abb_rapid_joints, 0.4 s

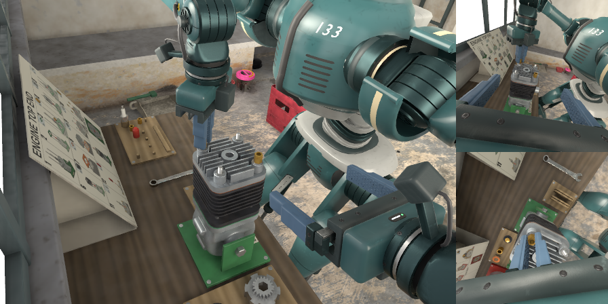R joints 109 3 -93 95 108 -89 -40, 361 70 999, 1 -2 -100, -76 -65 1, 12. L joints 133 104 -123 111 -22 84 -76, 311 304 1073, 1 -97 -26, -100 0 0, 110. Torso joints 339. Base. Camera 563 511 1366, -39 -67 -63, -89 45 6
T_ROB_R: MoveAbsJ [109.2,3.0,-92.5,94.5,108.5,-88.5,-40.1], vmax, fine, tool0;
T_ROB_R: g_MoveTo 12.1;
T_ROB_L: MoveAbsJ [133.4,103.6,-123.3,110.8,-22.4,83.8,-76.1], vmax, fine, tool0;
T_ROB_L: g_MoveTo 109.5;
Set_torso [338.9];
Set_base [0.0,0.0,0.0];

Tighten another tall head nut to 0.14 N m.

T_ROB_R: MoveAbsJ [114.0,2.4,-97.2,94.3,112.7,-84.2,7.3], vmax, fine, tool0;
T_ROB_R: g_MoveTo 8.1;
T_ROB_L: MoveAbsJ [133.4,103.5,-123.3,110.8,-22.4,83.8,-76.1], vmax, fine, tool0;
